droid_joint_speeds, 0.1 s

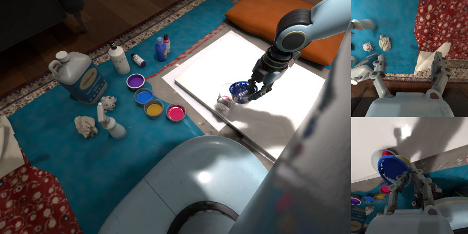R joints -33 53 111 38 -49 -54, 152 -444 218, -8 2 -100, -96 25 9, 3. L joints 40 0 99 0 -114 0, 538 242 345, -5 0 -100, 0 100 0, 104. Torso joints 13. Head -46 65. Camera 144 -43 666, 29 -30 -91, -72 -70 0

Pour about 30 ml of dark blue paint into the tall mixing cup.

[0.00, 0.00, 0.00, 0.00, 0.00, 0.00, 1.00, 0.00, 0.00, 0.00, 0.00, 0.00, 0.00, 0.00, 0.000, 0.00, 0.00]
